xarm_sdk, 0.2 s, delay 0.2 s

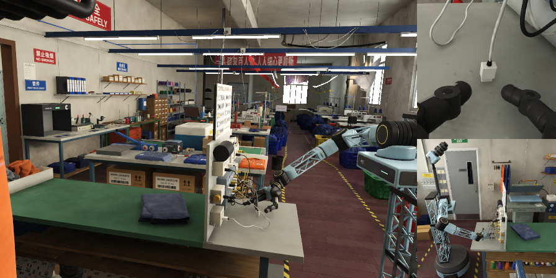R 624 -247 47, 51 74 -45, 84 -54 7, 36, tips 0 -30 176, 30 124 157, 0 28 178, -30 125 157. Base. Camera 875 1413 702, 4 -99 -15, -100 -5 3
arm.set_servo_cartesian([623.6, -247.2, 47.1, 170.7, -63.0, 65.8])
arm.set_gripper_position(199)
arm.move_thumb(0.0, -30.5, 175.8)
arm.move_index(30.3, 124.4, 156.9)
arm.move_middle(0.0, 28.4, 178.0)
arm.move_ring(-30.3, 125.0, 156.6)
base.move(0.0, 0.0, 0.0)

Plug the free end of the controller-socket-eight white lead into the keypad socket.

arm.set_servo_cartesian([637.7, -233.9, 43.7, 170.5, -62.9, 65.7])
arm.set_gripper_position(197)
arm.move_thumb(0.0, -30.3, 175.8)
arm.move_index(30.3, 123.9, 157.5)
arm.move_middle(0.0, 28.1, 177.9)
base.move(0.1, 0.0, 0.0)
